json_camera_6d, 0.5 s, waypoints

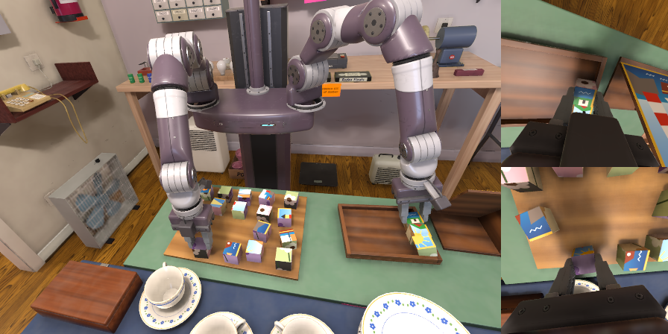R -133 200 670, 9 80 59, 99 1 -17, 38. L 435 130 672, 29 79 55, 95 -15 -28, 38. Base. Camera 1357, -9 -80 -59
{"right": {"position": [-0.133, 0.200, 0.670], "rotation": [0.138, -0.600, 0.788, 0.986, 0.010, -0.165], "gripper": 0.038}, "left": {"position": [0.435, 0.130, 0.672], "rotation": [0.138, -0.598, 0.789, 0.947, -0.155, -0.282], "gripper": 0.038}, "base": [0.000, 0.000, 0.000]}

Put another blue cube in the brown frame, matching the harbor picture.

{"right": {"position": [-0.134, 0.177, 0.654], "rotation": [0.147, -0.601, 0.786, 0.984, 0.011, -0.176], "gripper": 0.000}, "left": {"position": [0.434, 0.126, 0.668], "rotation": [0.138, -0.598, 0.789, 0.947, -0.155, -0.283], "gripper": 0.053}, "base": [0.000, 0.000, 0.000]}
